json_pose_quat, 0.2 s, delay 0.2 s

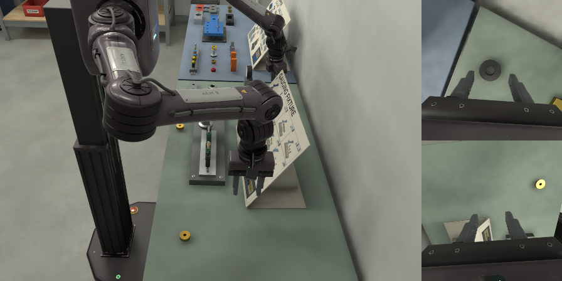R 410 -369 1044, 0 0 -100, -100 0 0, 50. L 606 424 908, 17 6 -98, 34 -94 0, 64. Base. Camera 308 -1025 1754, 0 77 -64, 100 2 3
{"right": {"position": [0.410, -0.369, 1.044], "rotation": [0.002, 0.707, -0.707, 0.001], "gripper": 0.050}, "left": {"position": [0.606, 0.424, 0.908], "rotation": [0.013, -0.981, -0.174, -0.087], "gripper": 0.064}, "base": [0.000, 0.000, 0.000]}

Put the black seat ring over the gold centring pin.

{"right": {"position": [0.411, -0.369, 1.044]}, "left": {"position": [0.609, 0.428, 0.885]}}
